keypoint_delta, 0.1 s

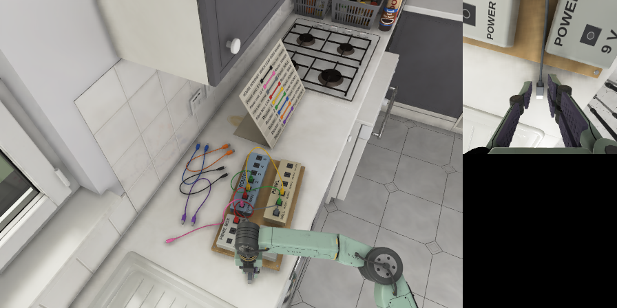R -6 1158 407, 1 100 -2, 100 -1 -6, 26. Base. Camera 1197, -5 79 61, 100 6 0

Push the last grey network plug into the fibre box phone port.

R500511498500499503500500503
